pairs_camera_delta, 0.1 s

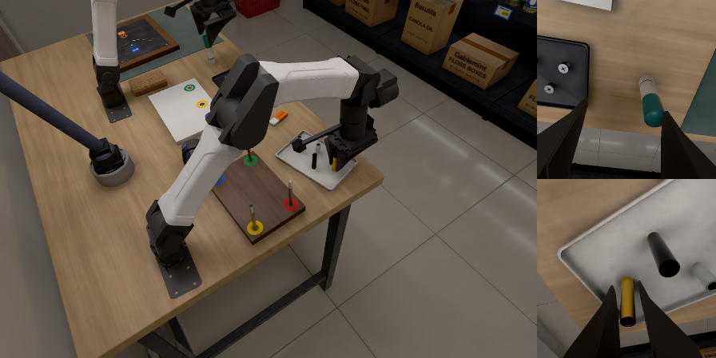R 165 -36 832, 14 57 81, -48 -68 56, 23. L -201 -451 1062, 10 59 80, -50 -66 55, 75. Camera 1474, -6 -60 -79

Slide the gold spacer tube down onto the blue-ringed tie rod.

R: grip=-22
